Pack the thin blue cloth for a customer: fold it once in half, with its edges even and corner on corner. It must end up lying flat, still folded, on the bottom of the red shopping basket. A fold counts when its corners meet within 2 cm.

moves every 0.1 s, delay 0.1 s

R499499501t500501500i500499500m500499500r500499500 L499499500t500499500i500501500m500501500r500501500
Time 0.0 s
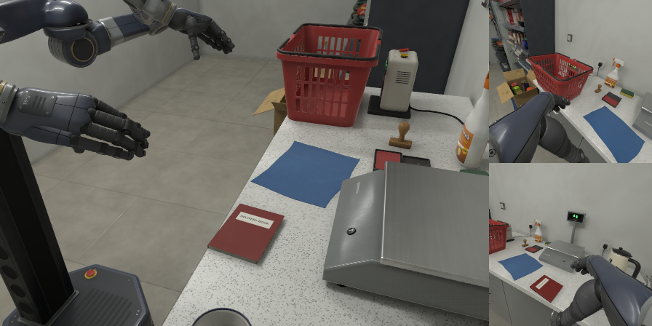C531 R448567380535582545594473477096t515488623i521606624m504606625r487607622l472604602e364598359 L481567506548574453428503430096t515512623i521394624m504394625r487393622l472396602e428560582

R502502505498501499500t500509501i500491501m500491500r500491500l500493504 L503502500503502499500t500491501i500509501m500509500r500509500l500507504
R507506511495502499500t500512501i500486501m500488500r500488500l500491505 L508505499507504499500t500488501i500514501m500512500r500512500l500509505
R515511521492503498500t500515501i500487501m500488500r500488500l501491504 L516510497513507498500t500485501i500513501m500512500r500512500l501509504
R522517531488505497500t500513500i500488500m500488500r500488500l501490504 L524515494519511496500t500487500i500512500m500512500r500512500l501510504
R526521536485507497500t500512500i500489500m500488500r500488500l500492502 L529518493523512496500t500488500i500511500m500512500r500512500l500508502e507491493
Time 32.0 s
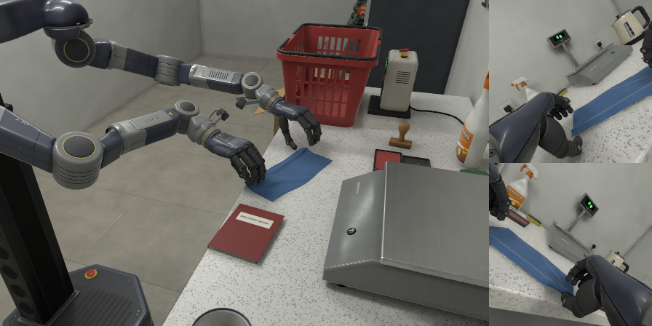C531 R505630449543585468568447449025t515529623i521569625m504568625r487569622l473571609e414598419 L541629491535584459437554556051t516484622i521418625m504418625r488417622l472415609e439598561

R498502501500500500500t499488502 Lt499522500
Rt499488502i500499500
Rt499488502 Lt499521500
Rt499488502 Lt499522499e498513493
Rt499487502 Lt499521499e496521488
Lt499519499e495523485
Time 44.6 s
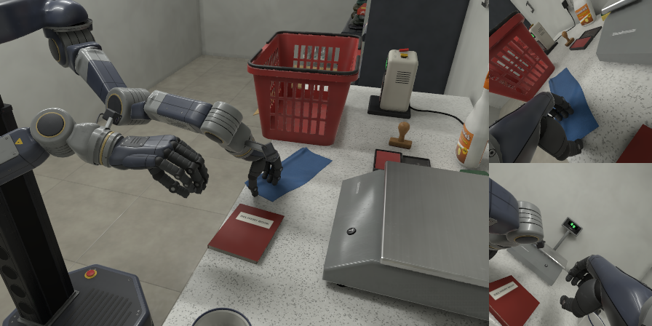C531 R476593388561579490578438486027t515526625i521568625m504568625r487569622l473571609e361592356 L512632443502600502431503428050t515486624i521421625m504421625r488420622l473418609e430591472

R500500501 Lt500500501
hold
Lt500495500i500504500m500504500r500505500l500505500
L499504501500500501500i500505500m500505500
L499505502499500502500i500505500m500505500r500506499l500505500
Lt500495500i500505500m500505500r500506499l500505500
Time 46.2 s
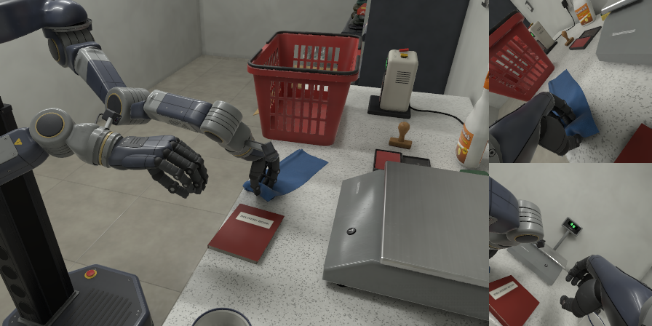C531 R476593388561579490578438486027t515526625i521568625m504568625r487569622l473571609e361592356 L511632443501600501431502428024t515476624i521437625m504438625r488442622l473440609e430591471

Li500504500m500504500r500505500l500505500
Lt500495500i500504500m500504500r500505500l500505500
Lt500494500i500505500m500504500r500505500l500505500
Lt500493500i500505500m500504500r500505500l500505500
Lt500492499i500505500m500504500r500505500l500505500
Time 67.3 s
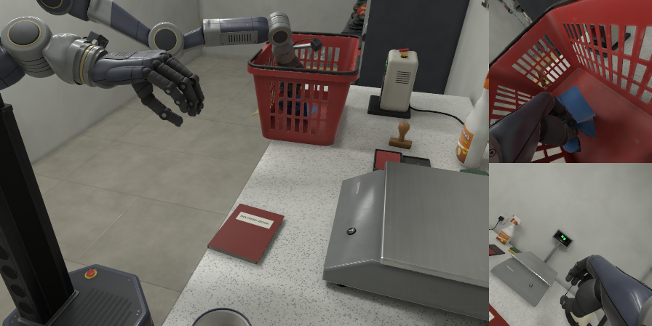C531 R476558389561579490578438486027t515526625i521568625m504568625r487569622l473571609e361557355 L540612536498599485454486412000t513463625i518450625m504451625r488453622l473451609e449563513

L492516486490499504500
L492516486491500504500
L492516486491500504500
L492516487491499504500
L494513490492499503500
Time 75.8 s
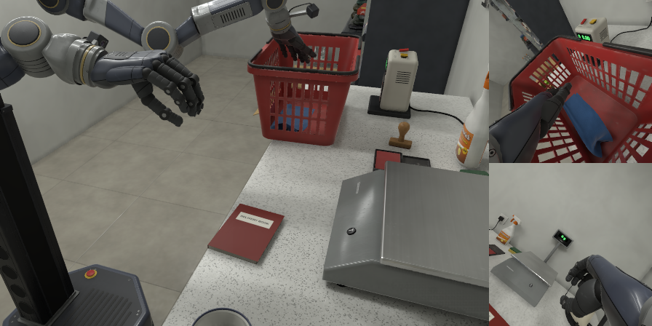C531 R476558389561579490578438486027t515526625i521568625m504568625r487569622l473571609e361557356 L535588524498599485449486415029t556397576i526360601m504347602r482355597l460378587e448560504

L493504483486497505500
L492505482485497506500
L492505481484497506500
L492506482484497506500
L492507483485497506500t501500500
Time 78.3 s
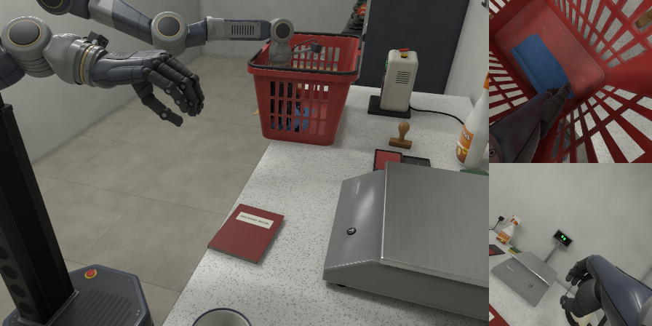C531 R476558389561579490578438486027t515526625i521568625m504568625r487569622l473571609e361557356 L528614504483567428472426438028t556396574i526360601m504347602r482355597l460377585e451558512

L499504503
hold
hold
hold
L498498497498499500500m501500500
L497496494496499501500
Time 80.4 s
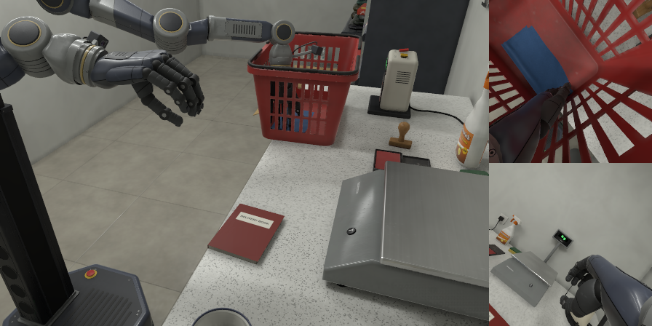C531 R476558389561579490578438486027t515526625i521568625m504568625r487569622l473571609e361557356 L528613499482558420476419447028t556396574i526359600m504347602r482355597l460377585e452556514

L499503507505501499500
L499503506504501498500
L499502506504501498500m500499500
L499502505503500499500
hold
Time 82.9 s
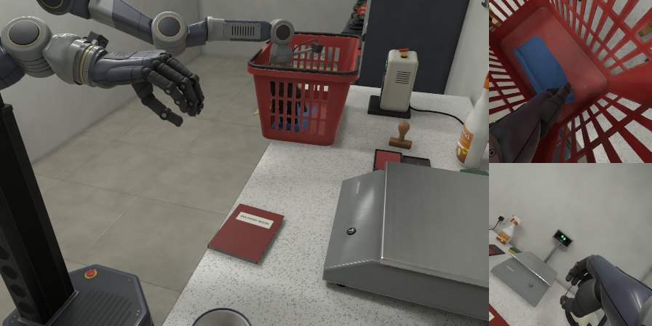C531 R476558389561579490578438486027t515526625i521568625m504568625r487569622l473571609e361557356 L531615505487569429472429436028t556396574i526359600m504347602r482355597l460377585e451557513

L499497495
L498498498
hold
L498499500499500500500
hold
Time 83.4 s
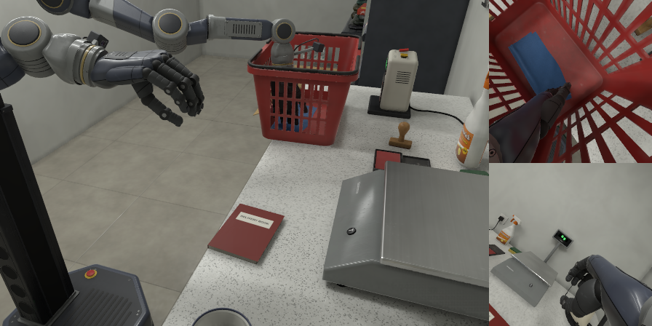C531 R476558389561579490578438486027t515526625i521568625m504568625r487569622l473571609e361557356 L531614504487567427472427438028t556396574i526359600m504347602r482355597l460377585e452556514

hold
L497502505503501499500
L496504509506501499500
L496506508504501499500
L497506506
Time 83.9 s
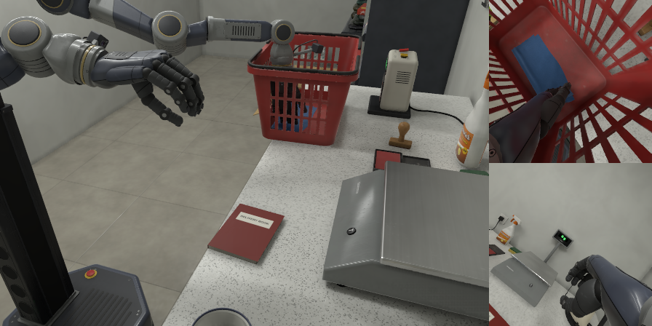C531 R476558389561579490578438486027t515526625i521568625m504568625r487569622l473571609e361557356 L531616506486571431471430435028t556396574i526359600m504347602r482355597l460377585e451558513

L498505506502500499500
L500503508504500499500
L500503509505500499500m500499499
L500503509504500499500
L500503509504501499500
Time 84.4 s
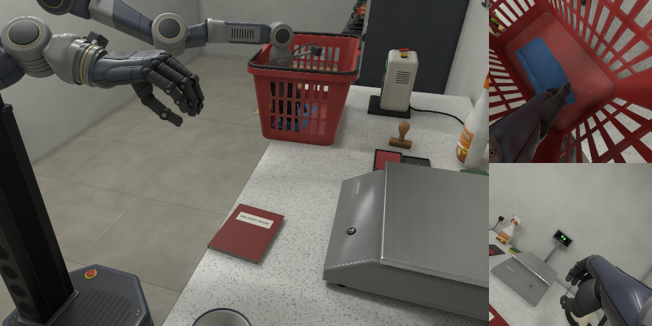C531 R476558389561579490578438486027t515526625i521568625m504568625r487569622l473571609e361557356 L532618510488575435470435430028t556396574i526359600m504347602r482355597l460377585e451559514

L500501508504501499500
L499494504502500499500
L498487501
L497483499e502494494
L497482498499500500500
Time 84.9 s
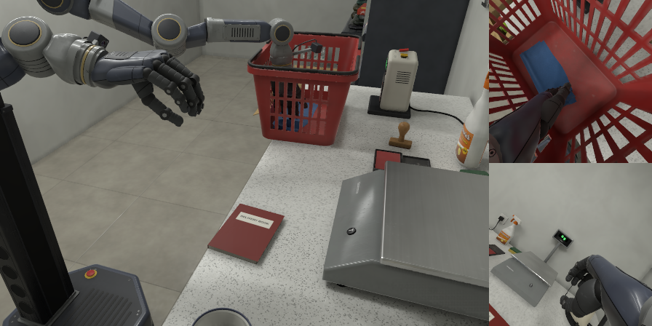C531 R476558389561579490578438486027t515526625i521568625m504568625r487569622l473571609e361557356 L532615513488578439468438428029t556396574i526359600m504347602r482355597l460377585e451558513

L496485496497500501500
L495489496495500502500
L496493498
hold
hold
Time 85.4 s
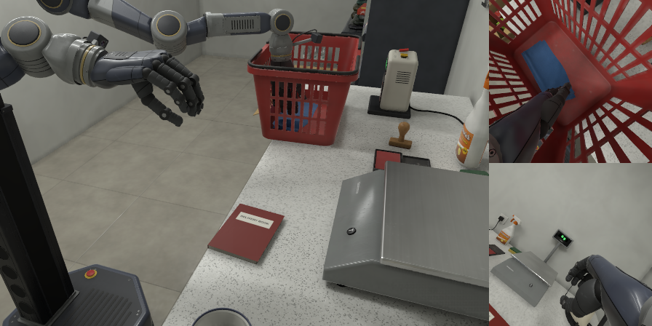C531 R476558389561579490578438486027t515526625i521568625m504568625r487569622l473571609e361557356 L531610511487575435469435431029t556396574i526359600m504347602r482355597l460377585e451557512

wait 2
Li499500500l501502503
Li498506506l503501502
Li499506506l504501502
Li499507506l503502502
Ll501502502
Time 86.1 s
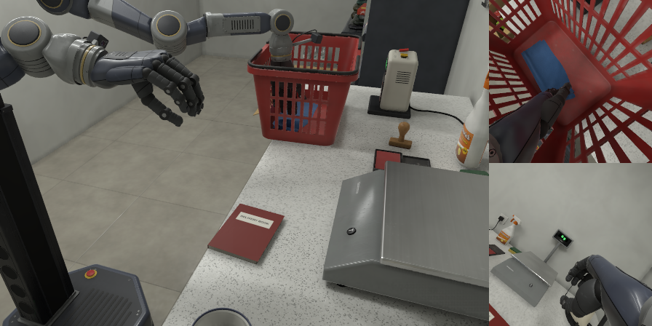C531 R476558389561579490578438486027t515526625i521568625m504568625r487569622l473571609e361557356 L531610511487575435469434431025t556396574i524367608m504347602r482355597l464378587e451557512

Ll501502502
Li500497498l500502502
Ll500502502
Ll500502502
Li500499499l501502502
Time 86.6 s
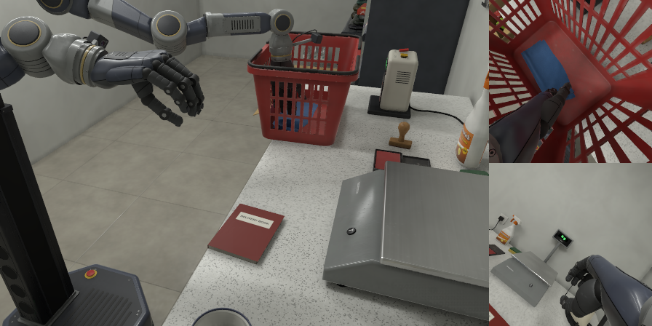C531 R476558389561579490578438486027t515526625i521568625m504568625r487569622l473571609e361557356 L531610511487575435469434431023t556396574i524370610m504347602r482355597l465382590e451557512

Ll501502502
Ll500502502
L498500500500501500500l500502502
L497502501503502501500l500502502
L495504502507503501500l500502502
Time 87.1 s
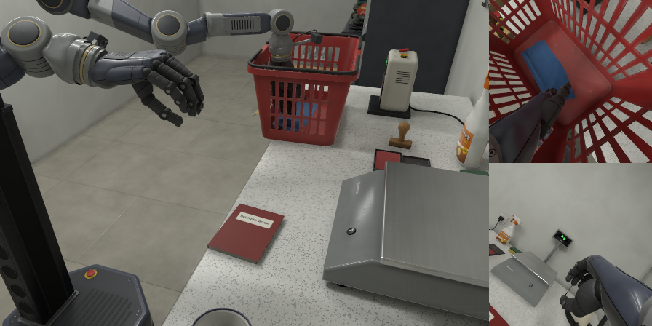C531 R476558389561579490578438486027t515526625i521568625m504568625r487569622l473571609e361557356 L531610511486575435469434431023t556396574i524371611m504347602r482355597l465385594e451557512

L492507501511505501500l500502502
L491509501514507501500l501502502
L492510501512506501500l501502502
L493512502509505501500l501503502
L496512502506503500500l500505503
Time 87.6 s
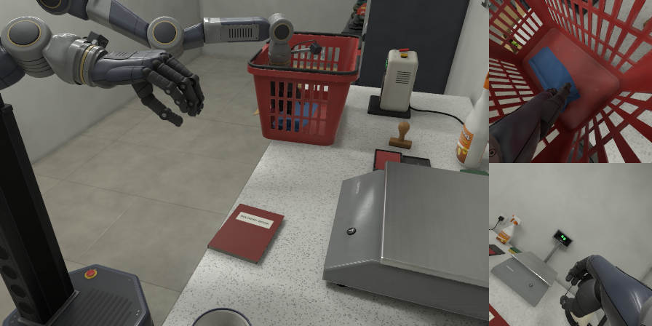C531 R476558388561579490578438486027t515526625i521568625m504568625r487569622l473571609e361557356 L527616512479586454463449422023t556397575i524371611m504347602r482355597l466388597e449561508

L498513502504501500500
L498513502l500503502
L498511502502500500500l501502502
L498508501l501502502
L499505501500500499500l500501501
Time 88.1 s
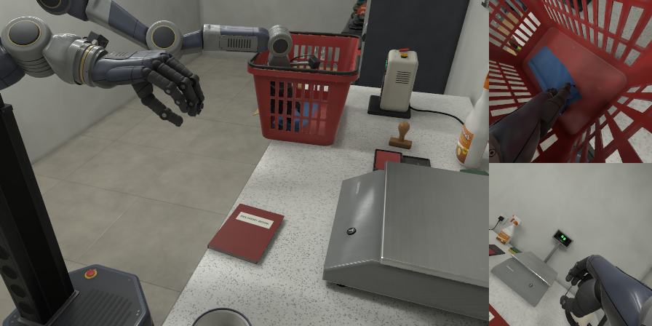C531 R476558389561579490578438486027t515526625i521568625m504568625r487569622l473571609e361557356 L527623513477589460462454420023t556397575i524371611m504347602r482355597l467393600e448562509

L499504501l500499499
L498504500
hold
hold
hold
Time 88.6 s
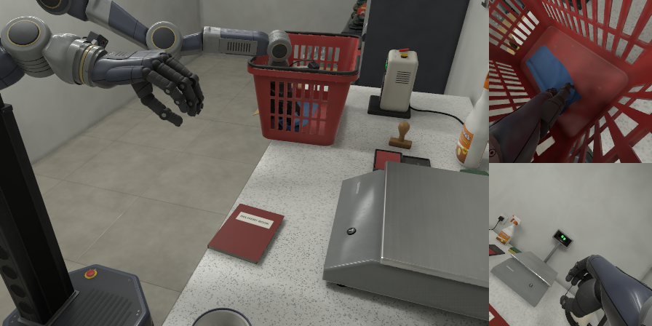C531 R476558389561579490578438486027t515526625i521568625m504568625r487569622l473571609e361557356 L527625513478589461461455420023t556397575i524371611m504346601r482355597l467396602e448563509

Ll499497498
L498500501
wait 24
Li499507505
Li498507505
Li498508505
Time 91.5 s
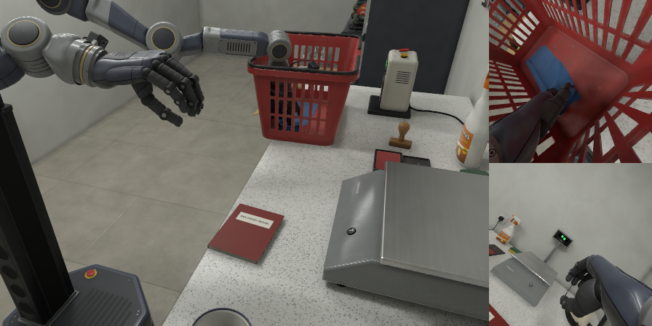C531 R476558389561579490578438486027t515526625i521568625m504568625r487569622l473571609e361557356 L527625514478589461461455420021t556397575i523374614m504346601r482355597l467394601e448563509

Li499508505
Li500507504
Li500506503
Li500507504
Li500505503
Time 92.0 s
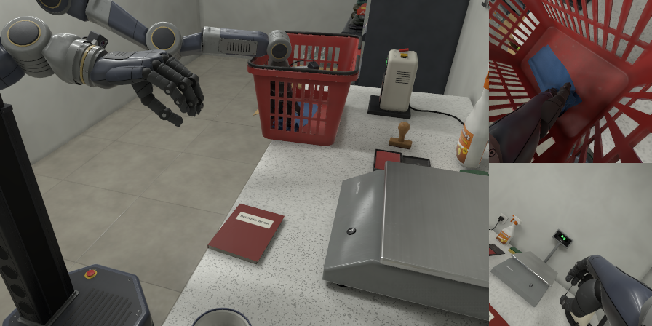C531 R476558389561579490578438486027t515526625i521568625m504568625r487569622l473571609e361557356 L527625514478589461461455420017t556397575i522382618m504347602r482355597l467394601e448563509

Li500505503
Li500508504
Li500508504
Li500508504
Li500508503
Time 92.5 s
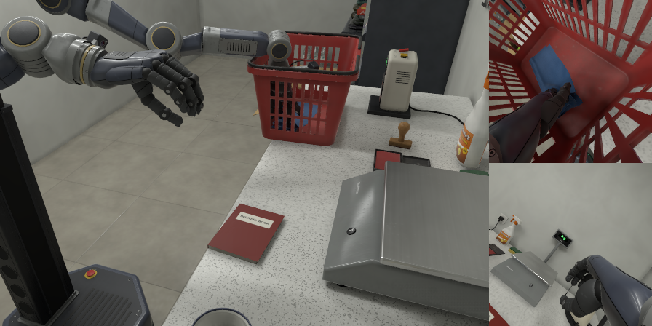C531 R476558389561579490578438486027t515526625i521568625m504568625r487569622l473571609e361557356 L527625514479589461461455419013t556397575i521390623m504347602r482355597l467394601e448563509

Li500506502
Li500506502
hold
hold
hold
L498495501
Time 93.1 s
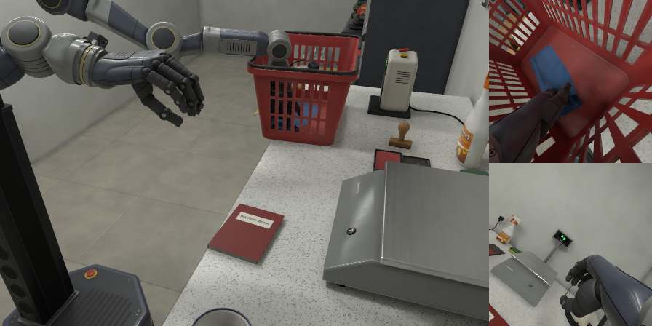C531 R476558389561579490578438486027t515526625i521568625m504568625r487569622l473571609e361557356 L527625514478589461461455419010t556397575i521396624m504347602r482355597l467394601e448563509

L498489501498500500500
L499485501497499499500
L499484502497499499500
L500482504495499500500
L502481505493498500500
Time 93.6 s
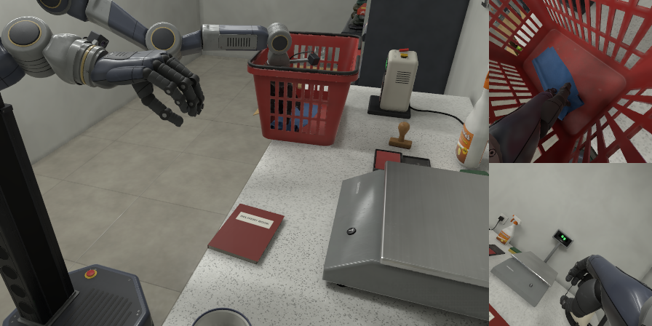C531 R476558389561579490578438486027t515526625i521568625m504568625r487569622l473571609e361557356 L528620514480588458461453421009t556397575i521397625m504347602r482355597l467394601e448563508

L502487504
hold
hold
Li500501500r500502502
Li501500500r502507507
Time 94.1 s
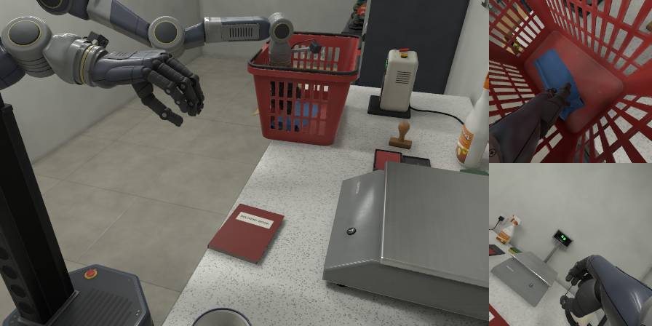C531 R476558389561579490578438486027t515526625i521568625m504568625r487569622l473571609e361557356 L529614515480585452463448423009t556397575i521398625m504347602r482356598l467394601e450560510

Li500501500
Li500501500r501506506
Lr501506505
Li500502500r500506505
Li500502500
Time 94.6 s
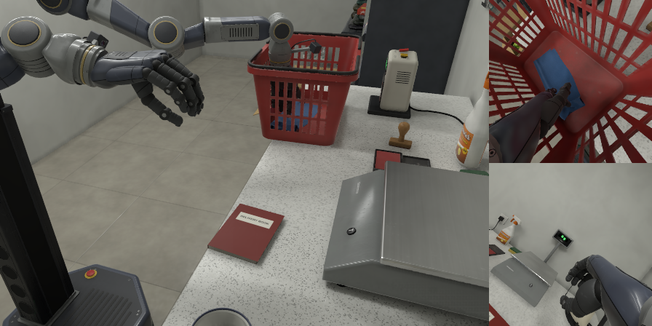C531 R476558389561579490578438486027t515526625i521568625m504568625r487569622l473571609e361557356 L529614515480585452463448423008t556397575i521400625m504347602r484367608l467394601e450560510

Li500503500r500502502
Li500503500
Li500504500
Li500504500
Li500504500
Li500503500
L500501500498498499500i500502500
L503503499495496499500
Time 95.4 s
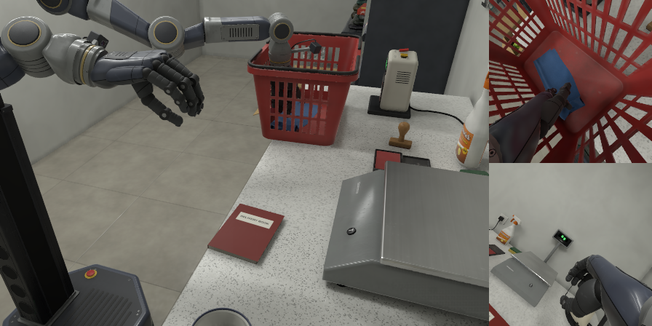C531 R476558389561579490578438486027t515526625i521568625m504568625r487569622l473571609e361557356 L529614515481585452463448423004t556397575i521408625m504347602r484369610l467394601e450560510

L505506499493493499500
L507507499492492498500
L506507499493494498500
L504505499495495498500
L501505500
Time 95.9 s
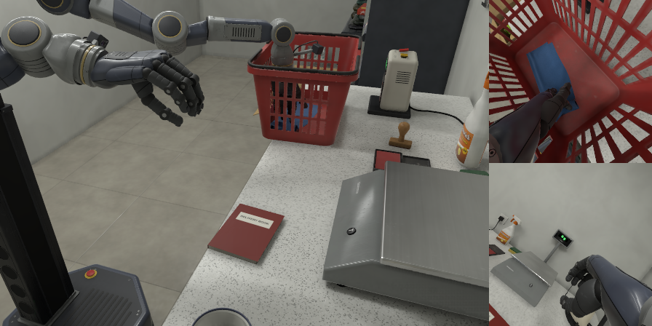C531 R476558389561579490578438487027t515526625i521568625m504568625r487569622l473571609e361557356 L533618514489579439470439426004t556397575i521409625m504347602r484369610l467394601e452557515

L499506501
L499504503501500499500
L500502506502500499500
L500503508502500499500
L500503509502500499500
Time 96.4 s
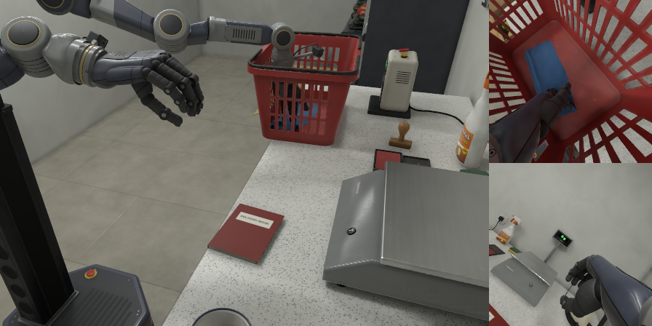C531 R476558388561579490578438486027t515526625i521568625m504568625r487569622l473571609e361557356 L535620515491580440470441425004t556397575i521409625m504347601r484369610l467394601e452557517

L500503508502500499500
L500502507502500499500
L499495503502499499500
L499488498502497498500
L500486493502496498500
